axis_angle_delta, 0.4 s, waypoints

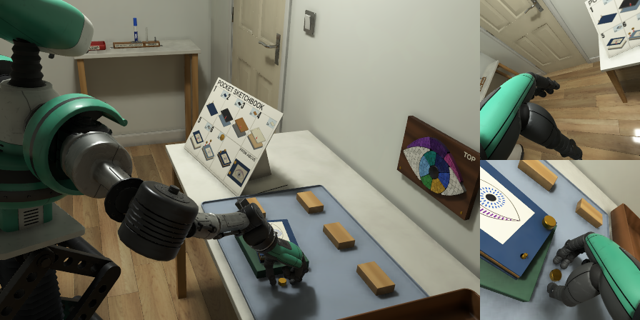R 380 -482 21, 0 0 -100, 84 -54 0, 31, tips 15 24 124, 23 70 125, 6 70 125, -10 40 66, -22 39 59. L 383 457 387, 0 0 -100, -100 0 0, 96, tips 15 12 123, 21 -106 124, 4 -106 125, -13 -107 122, -28 -104 102. Base. Camera -329 -978 771, 66 60 -45, 69 -72 3

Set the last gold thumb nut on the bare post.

right position: 0.0 0.0 0.0; gripper: 0.6; thumb: 0.0 1.3 0.0; index: 0.0 -1.3 0.0; middle: 0.0 -1.3 0.0; ring: 0.0 0.0 0.0; little: 0.1 0.0 0.0
left position: 0.0 0.0 0.0
base: 0.0 0.0 0.0
